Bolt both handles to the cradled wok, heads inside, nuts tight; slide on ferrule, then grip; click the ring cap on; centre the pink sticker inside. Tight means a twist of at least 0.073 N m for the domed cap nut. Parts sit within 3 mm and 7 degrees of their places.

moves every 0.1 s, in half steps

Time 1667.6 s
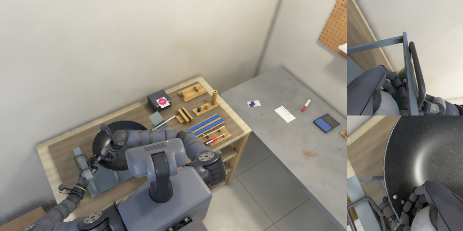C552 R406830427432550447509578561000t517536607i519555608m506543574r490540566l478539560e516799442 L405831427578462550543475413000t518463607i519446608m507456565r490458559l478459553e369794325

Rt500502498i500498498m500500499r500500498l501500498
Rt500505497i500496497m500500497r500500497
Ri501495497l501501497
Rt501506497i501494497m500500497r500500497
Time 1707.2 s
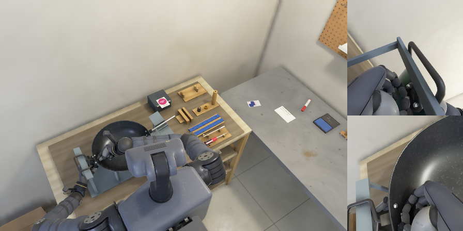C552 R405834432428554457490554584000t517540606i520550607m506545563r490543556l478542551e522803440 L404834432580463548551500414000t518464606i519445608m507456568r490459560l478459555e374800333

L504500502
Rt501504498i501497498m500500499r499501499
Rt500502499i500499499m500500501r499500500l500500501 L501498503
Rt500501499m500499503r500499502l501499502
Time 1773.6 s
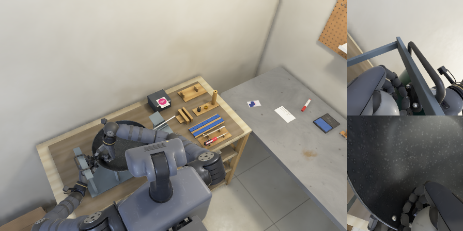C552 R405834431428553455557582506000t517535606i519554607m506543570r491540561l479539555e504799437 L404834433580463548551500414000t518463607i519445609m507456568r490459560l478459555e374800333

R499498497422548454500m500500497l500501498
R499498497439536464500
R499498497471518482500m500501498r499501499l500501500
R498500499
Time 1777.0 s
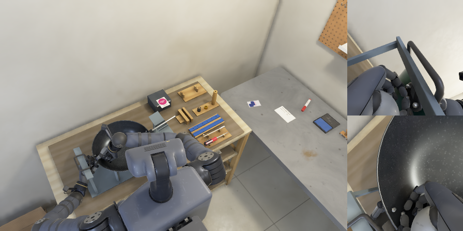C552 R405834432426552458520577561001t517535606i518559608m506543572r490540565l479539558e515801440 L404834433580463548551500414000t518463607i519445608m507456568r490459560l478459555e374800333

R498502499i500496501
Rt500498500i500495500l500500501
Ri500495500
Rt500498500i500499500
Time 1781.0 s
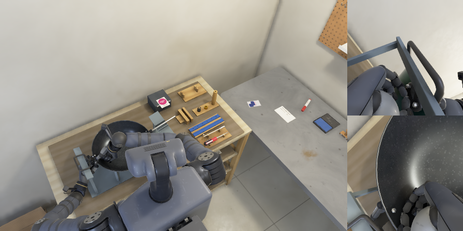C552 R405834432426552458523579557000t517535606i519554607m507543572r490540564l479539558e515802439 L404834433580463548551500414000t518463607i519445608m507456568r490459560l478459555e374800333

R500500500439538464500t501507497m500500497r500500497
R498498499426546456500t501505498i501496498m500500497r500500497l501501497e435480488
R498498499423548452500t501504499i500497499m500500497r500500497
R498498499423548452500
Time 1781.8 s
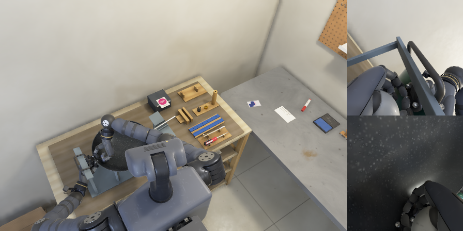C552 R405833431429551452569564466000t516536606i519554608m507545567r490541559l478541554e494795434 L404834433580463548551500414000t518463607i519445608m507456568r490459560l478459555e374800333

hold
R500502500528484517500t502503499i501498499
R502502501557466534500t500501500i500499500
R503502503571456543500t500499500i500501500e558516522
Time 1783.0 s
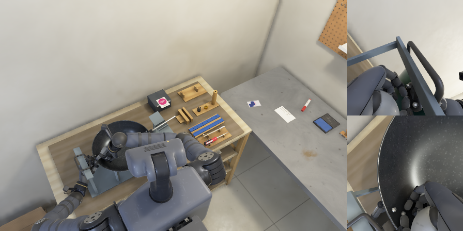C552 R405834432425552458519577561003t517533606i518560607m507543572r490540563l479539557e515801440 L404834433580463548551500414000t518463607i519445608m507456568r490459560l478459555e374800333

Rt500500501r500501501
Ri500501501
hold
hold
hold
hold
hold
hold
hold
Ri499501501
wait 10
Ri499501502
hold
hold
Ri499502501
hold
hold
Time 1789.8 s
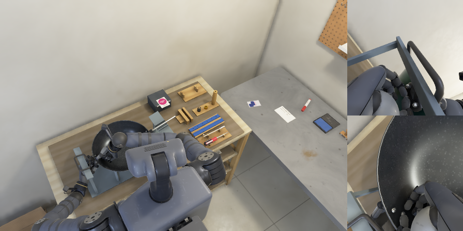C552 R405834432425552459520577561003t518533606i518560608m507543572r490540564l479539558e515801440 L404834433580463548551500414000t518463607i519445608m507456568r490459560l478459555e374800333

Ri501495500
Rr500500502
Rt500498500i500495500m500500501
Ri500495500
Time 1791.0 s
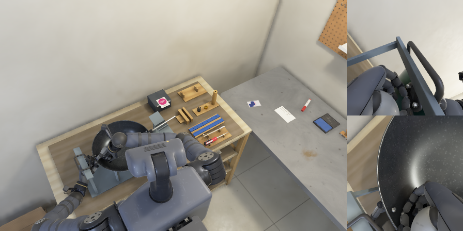C552 R405834432425552458520577561000t518535606i519554607m506543568r490540561l479539555e515801440 L404834433580463548551500414000t518463607i519445608m507456568r490459560l478459555e374800333

Rm500500497l500500498
R498500499490506493500
R498500499462524476500m500500497r500501498l500501498
R499500497439538464500
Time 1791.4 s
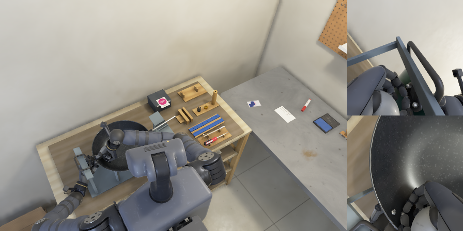C552 R405834432426552457535583543000t517535606i519554607m506543565r490541558l479540553e512801439 L404834433580463548551500414000t518463607i519445608m507456568r490459560l478459555e374800333

R499500497431542458500
R498498499429544457500i501495498m500501499r500501498l500501499e440478486
R498498499428544456500t502504499i501497499r500501499
R499498497439536464500m500501501r500501500l500501500
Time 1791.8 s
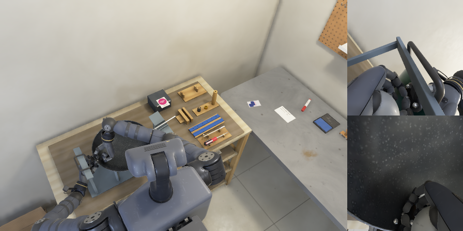C552 R405833431429552453565574484000t516536606i519554608m506544563r490542557l478541552e499797436 L404834433580463548551500414000t518463607i519445608m507456568r490459560l478459555e374800333

R499500497467520481500m500500503r500500502l501500501
R498500499
hold
hold
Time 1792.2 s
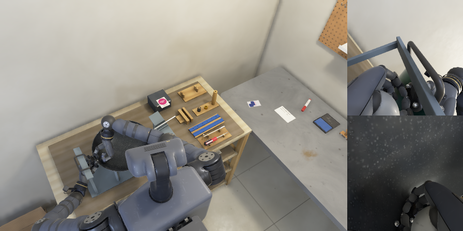C552 R405833431429552453568569474000t517536606i520554608m506544566r490541558l479541553e496796434 L404834433580463548551500414000t518463607i519445608m507456568r490459560l478459555e374800333

R500502500526484516500t501503499i500498499
R501502503551468532500t500501500i500499500
R503502503565460540500t500499500i500501500
R503502503569458542500t500497500i500503500
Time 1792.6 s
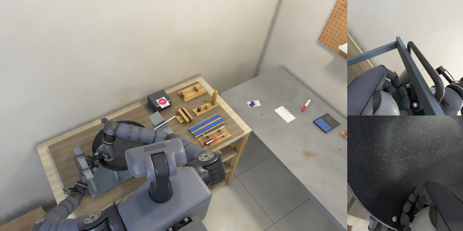C552 R405834432427552455550585518000t517535607i519554608m506544566r490541558l479541553e503799437 L404834433580463548551500414000t518463607i519445608m507456568r490459560l478459555e374800333

R504500502571456543500t500496500i500504500e562512519
R502500501568458539500t500496500
R501500498545472527500t500499500i500504500m500500501r500500501l500499501
R497502497518488513500t500501500i499503500m500499505r500500502l500500503
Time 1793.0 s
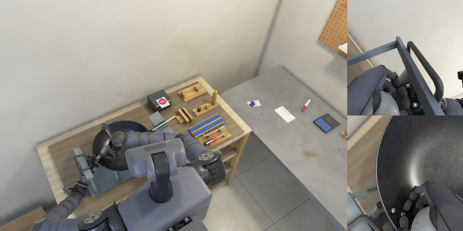C552 R405834432426552458520577560004t517532606i519559608m506544567r490541559l479541553e514801439 L404834433580463548551500414000t518463607i519445608m507456568r490459560l478459555e374800333

Rm500500506l500500503
Rm500500505r500500502l500500503
Rm500500502r500500502
Rt501500500
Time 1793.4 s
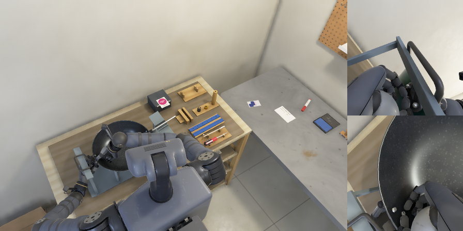C552 R405834432426552458519577561003t517533606i519560607m506544572r490541562l478541557e515802439 L404834433580463548551500414000t518463607i519445608m507456568r490459560l478459555e374800333

Rt501504501i500497501m500500502r500499505l500498503
Ri500496501
Rt500504500i500496500
Rt500498500i500495500
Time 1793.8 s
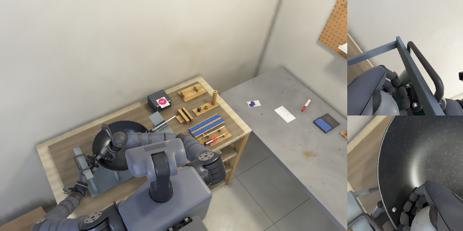C552 R405834432426552458519577561000t518536607i519556608m506544574r490540566l478539559e515802439 L404834433580463548551500414000t518463607i519445608m507456568r490459560l478459555e374800333

Ri501495500
Rt500500499i500499499r500500499
Rt500504498i500498498m500500498r500500498l501501498
Rt501507497i501497497m500500497r500500497
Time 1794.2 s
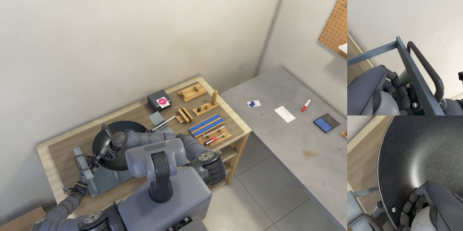C552 R405834432426552458519577561000t518535606i519554608m506544573r491540565l479539558e515802439 L404834433580463548551500414000t518463607i519445608m507456568r490459560l478459555e374800333

Rm500500497r500500497l501501497
Ri501494497m500500497r500500497
Rm500500497r500500497l500500498
Rm500500497r499500497l500500498
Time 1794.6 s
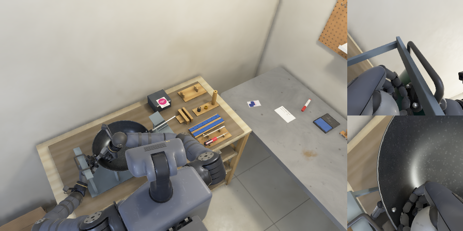C552 R405834432426552458519577561000t518535606i519554608m506544569r491540561l479540555e515802439 L404834433580463548551500414000t518463607i519445608m507456568r490459560l478459555e374800333

hold
Rm500500497r500500497l500501498
R498502499495504496500
R498502499471518482500
R498500499445534466500m500500497r500501498l500501498
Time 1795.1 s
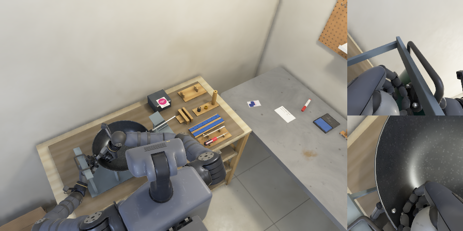C552 R405834432426552458527581552000t517535606i519554608m507544566r490540558l478541553e513801439 L404834433580463548551500414000t518463607i519445608m507456568r490459560l478459555e374800333

R497500497431542458500e441482489
R497498497429544457500
R496498498429544457500i501495497m500501499r499501499
R496498498433540459500
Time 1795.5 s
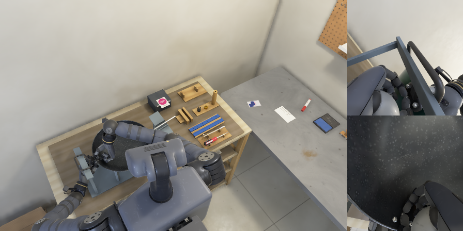C552 R405833431428552454561579495000t517535606i519554608m507544563r490541557l478542551e500798436 L404834433580463548551500414000t518463607i519445608m507456568r490459560l478459555e374800333

R498500499457526474500
Rr500502499
hold
hold
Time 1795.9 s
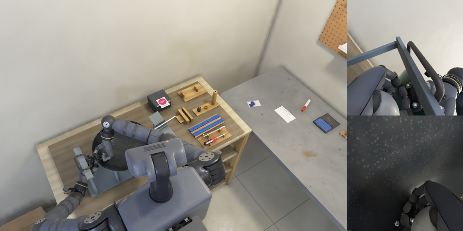C552 R405833431429552453567569474000t517535606i519554608m507545563r490543556l478542551e496796434 L404834433580463548551500414000t518463607i519445608m507456568r490459560l478459555e374800333

R500502500526484516500t501503499i501497499r500499500
R502502501551468532500t499500500i500499500
R503502503566460539500t500498500i500502500e555514520
R501502503570456540500t499497500i499503500
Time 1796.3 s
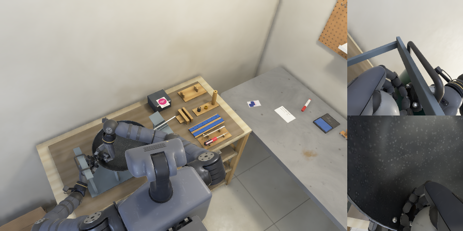C552 R405834432428553455554583510000t517534606i519554608m507545563r490542556l478542551e503799437 L404834433580463548551500414000t518463607i519445608m507456568r490459560l478459555e374800333

R502500501571456543500t500496500i499504500
R502500501567458541500t500499500i499505500m500499504r500499502l500499501
R501502498543472526500t500501500m500499505r500498503
R497502497517488512500m500499507r500499506l501498505
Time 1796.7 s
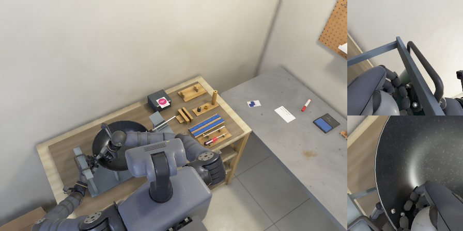C552 R405834432426552458521578559005t517532606i518560608m507544566r490541558l478541552e514802439 L404834433580463548551500414000t518463607i519445608m507456568r490459560l478459555e374800333

R496502498505498504500t501501500m500500506r500499504
Rm500500502r500499503
Rm500500502r500500502l500500502
Rt500501501i500501501
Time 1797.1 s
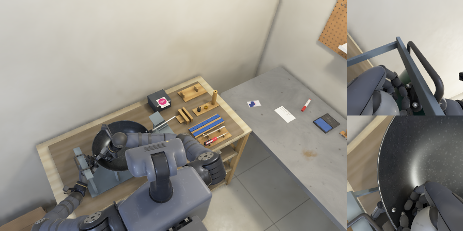C552 R405834432425552458519577562003t518533606i518560607m507543571r490540562l479539557e515802439 L404834433580463548551500414000t518463607i519445608m507456568r490459560l478459555e374800333

hold
Rr500500501
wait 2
Rt500504500i500496501m500500502r500500502l501500502
hold
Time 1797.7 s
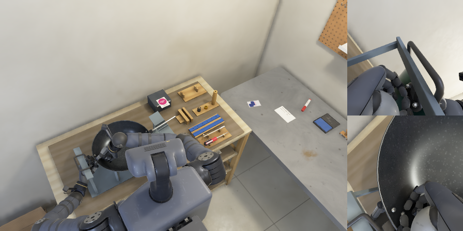C552 R405834432425552458519577561001t518535607i518559608m507543572r490540564l479539558e515802439 L404834433580463548551500414000t518463607i519445608m507456568r490459560l478459555e374800333

Rt500501500i500495500r500500502
Rt500498500i501495500
Ri501495500
Rt500501499i500499499
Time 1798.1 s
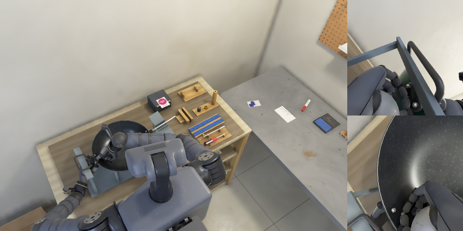C552 R405834432425552458519577561000t517534606i519553608m507543574r490540566l479539559e515802439 L404834433580463548551500414000t518463607i519445608m507456568r490459560l478459555e374800333

Rt500505498i500498498m500500498r500500497l500500498
R499500497495504496500t501507497i501497497m500500497e494492504
R499500497471518481500i501496497m500500497r500500497l501500497
R499500497443534466500t501507497i501494497m500500497r500500497
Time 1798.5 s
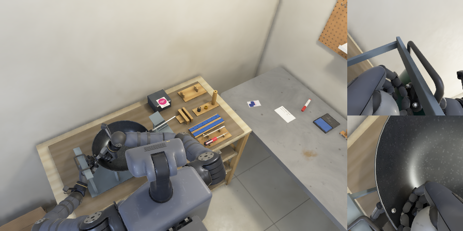C552 R405834432426553458527580553000t517535606i519554608m507543571r490540563l479539557e512801439 L404834433580463548551500414000t518463607i519445608m507456568r490459560l478459555e374800333

R498500499430542460500m500500497r500500497l501500498
R498500499429544457500m500500497r500500497l500500498
R499498497429544457500
R499498497433540459500m500500497r500500497l500500498
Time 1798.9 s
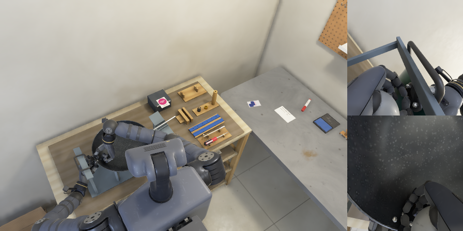C552 R405833431428552454561579495000t517535606i519554608m507543568r490540560l479539555e500798435 L404834433580463548551500414000t518463607i519445608m507456568r490459560l478459555e374800333

R498500499457526474500
Rm500500497r500501498l500501498
hold
hold
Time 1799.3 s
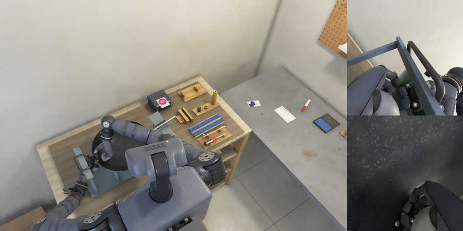C552 R405833431429552453568569474000t516535606i519554608m507543564r491540558l479540552e496796434 L404834433580463548551500414000t518463607i519445608m507456568r490459560l478459555e374800333

R500502500526484516500t501504498i500497498e523504513
R502502501551468532500t500499500i500499500m500500501r500499500l500499501
R504502502565460540500t500498500i500502500
R503502503569456542500t500497500i500503500
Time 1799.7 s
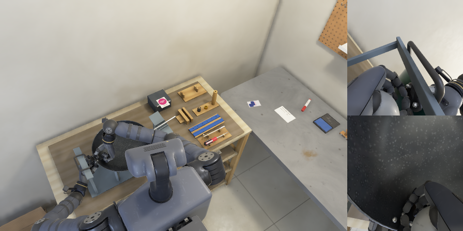C552 R405833432428553455554583510000t517534606i519554608m507543565r491540558l479540553e503799437 L404834433580463548551500414000t518463607i519445608m507456568r490459560l478459555e374800333

R503500503571456541500t500496500i500504500
R502500501568458539500t500499500i499505500m500500504r500500503l500500502e559510516
R501502498543472526500t500501500m500500506l501499502
R498502499518488513500m499500506r500499503l501500505
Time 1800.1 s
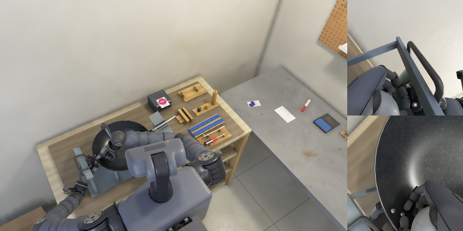C552 R405834432426553458522578559004t517532606i518560608m507543569r491540560l479539555e514801440 L404834433580463548551500414000t518463607i519445608m507456568r490459560l478459555e374800333

R496502498t501501500m499500504r499501504
Rr499501504
Rl500500501
hold
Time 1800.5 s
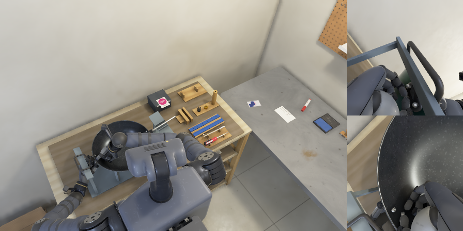C552 R405834432426552458519576561003t518533606i518560607m506543572r490540565l479539559e515801440 L404834433580463548551500414000t518463607i519445608m507456568r490459560l478459555e374800333

Ri500501501
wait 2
R498500499502500501500t500505501i500496501m500501502r500500501l500500501
R498500499505498502500t500505500
Ri501495500
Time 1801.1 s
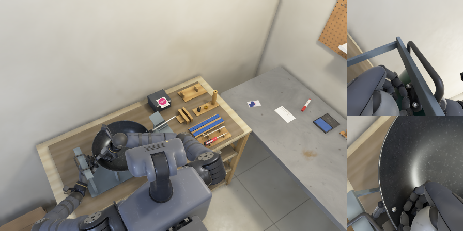C552 R405833432425552459518575564000t518536607i518557608m506544574r490540565l478539559e515801440 L404834433580463548551500414000t518463607i519445608m507456568r490459560l478459555e374800333

Rt500497500i501495500m500500501
Rt500497500i501495500
Rt500500499i500498499
Rt500504498i500498498m500500498r500500498l501500498
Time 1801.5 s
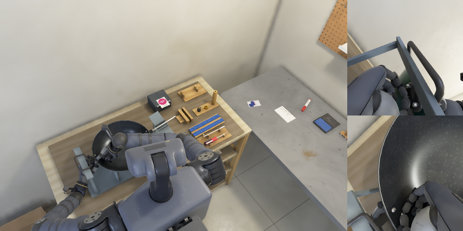C552 R405834432425552459518575564000t518535606i519554608m506544574r490540566l478539560e515802440 L404834433580463548551500414000t518463607i519445608m507456568r490459560l478459555e374800333

R499500497495502498500t501507497i501497497m500500497r500500497
R499500497469518482500i501496497m500500497l501500497
R499500497441536465500t501507497i501494497m500500497r500500497
R499500497428546456500m500500497r500500497l501500497
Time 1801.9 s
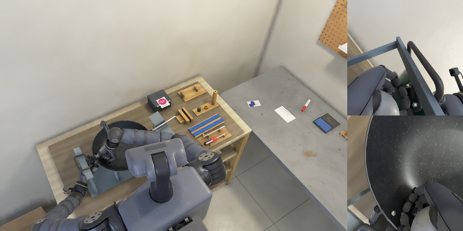C552 R405834432427553457540585535000t517535606i519554608m506544570r490540562l479539556e510801438 L404834433580463548551500414000t518463607i519445608m507456568r490459560l478459555e374800333

R499500497427546454500m500500497e436478486
R499498497426546456500m500500497r500501497l500500498
R499498497429542457500m500500497l500500498
R499500497455526473500
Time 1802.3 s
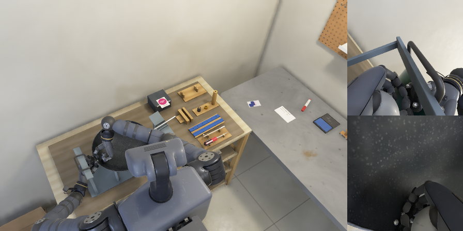C552 R405833431429552453568570476000t517535606i519554608m506544567r490541559l479539553e497796435 L404834433580463548551500414000t518464607i519445608m507456568r490459560l478459555e374800333

Rm500500497r500501498l500501498
R499502497496502498500
hold
R498502499500500500500m500501498r500501499l500501499
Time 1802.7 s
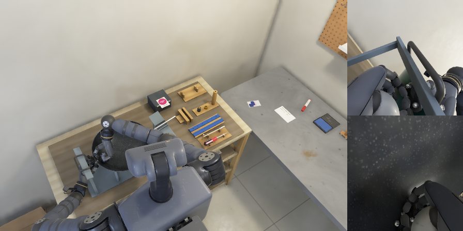C552 R405833431429552452568568472000t517535606i519554608m506544564r490541557l478540552e495796434 L404834433580463548551500414000t518464607i519445608m507456568r490459560l478459555e374800333

R500502500505496502500t501505498i500496498m500501499
R500502500528484517500t500502499i500499499
R502502501551468532500t500499500i500501500m500499501r500499501l500499501
R504502502568460539500t500497500i500502500
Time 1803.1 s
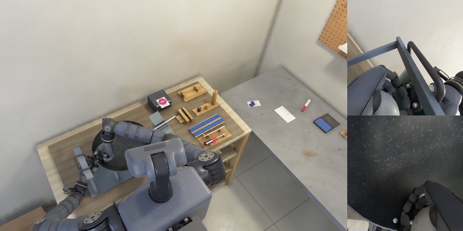C552 R405833431428553454558581503000t517535606i519555608m506544564r490541557l478540552e500798435 L404834433580463548551500414000t518463607i519445608m507456568r490459560l478459555e374800333

R503502503572456544500t500496500i500504500e563514522
R503502503574454544500i500505500m500500502r500500501
R504502502569456542500t501500500i499505500m500500504r500500502l501500502
R499500497547470528500i499503500m500500506r500499504l501499504
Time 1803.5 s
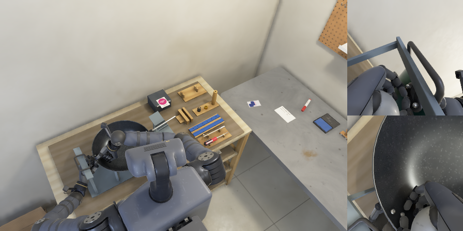C552 R405834432426553458522578559004t517532606i519560608m506544567r490541559l478540553e513801439 L404834433580463548551500414000t518463607i519445608m507456568r490459560l478459555e374800333

R496500498520488514500m500500506l501499503
R496502498505498504500t500501500m500500505r500498503
Rm500500502r500500502l500500502
R498502499500500500500m500500502r500500502
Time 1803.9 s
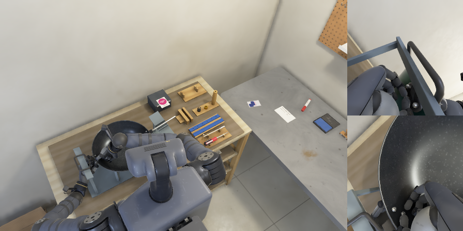C552 R405834432425552459518575563003t518533606i518560607m506543572r491540563l479539557e515802439 L404834433580463548551500414000t518464607i519445608m507456568r490459560l478459555e374800333

Rt499500501m500500501
Rr500500502l500500502
hold
hold
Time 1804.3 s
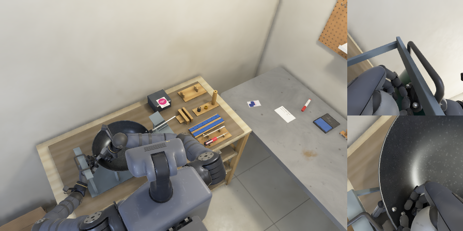C552 R405834432425552459517575564003t518534606i518561608m506543573r491540565l478539559e515802439 L404834433580463548551500414000t518464607i519445608m507456568r490459560l478459555e374800333

Rt500504500i501495500m500500501r500501501
hold
R498502499
Rt500497500i500496500
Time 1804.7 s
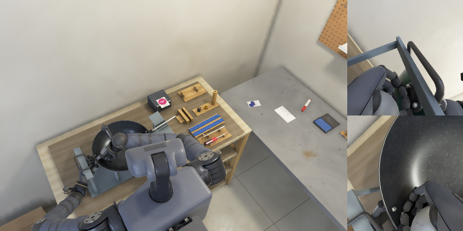C552 R405834432425552459517575564000t518536606i519556608m506543574r491541566l478539559e515802439 L404834433580463548551500414000t518463607i519445608m507456568r490459560l478459555e374800333

Rt500497500i500496500
Rt500499500i499500500
Rt500502499i500499499m500500499r499500499
Rt500504499i500499499m500500497r499500497l501501498
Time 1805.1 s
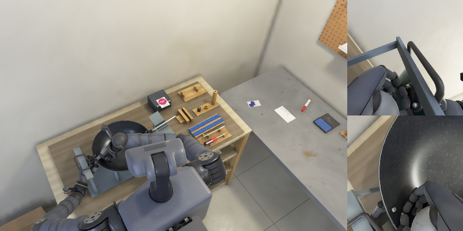C552 R405834432425552459518575564000t518535606i519554607m506543573r490541565l478539559e515802439 L404834433580463548551500414000t518464607i519445608m507456568r490459560l478459555e374800333

Ri500497499
Rm500500497r500500497l501500497
Ri501496499m500500497r500500497l500500498
Rl500500498
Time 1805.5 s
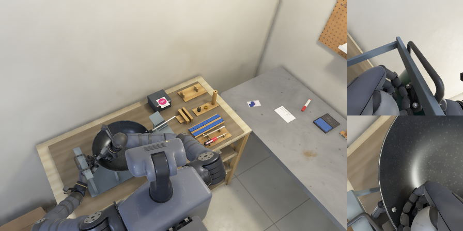C552 R405834432425552459518575563000t518535606i519554608m506543569r490540561l479540556e515802439 L404834433580463548551500414000t518464607i519445608m507456568r490459560l478459555e374800333

Rt501504498m500501498r500501498l500501498
hold
R498500499483510490500
R498500499453528472500
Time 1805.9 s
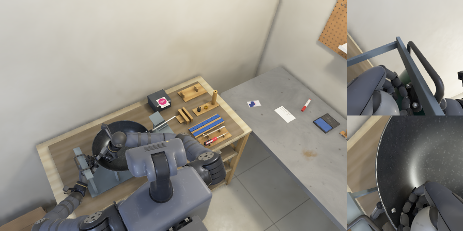C552 R405834432426552458525580555000t518535606i519554608m506544568r490541560l478541554e514802439 L404834433580463548551500414000t518464607i519445608m507456568r490459560l478459555e374800333

R498500499433542459500e441482491
R496498498427546454500t500505498i500496498m500500498r500501499l500500499
R496498498427546454500
R498498499426546456500t501507497i500495497m500500497r500501498l500501498
